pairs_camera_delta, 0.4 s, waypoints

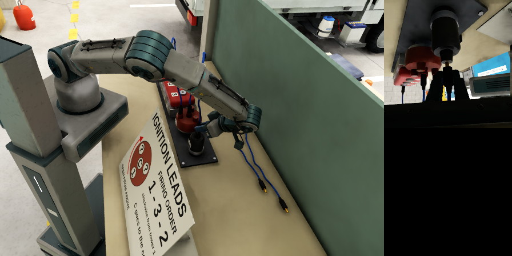R 31 -3 1016, -63 12 77, -63 50 -60, 16. Base. Camera 839, 7 -73 -68

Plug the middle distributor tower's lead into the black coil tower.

position x=-1 y=+8 z=+7 rotation rx=-0.1 ry=+0.0 rz=+0.0 grip=-16 | base forward=+0 left=+0 turn_left=+0.0
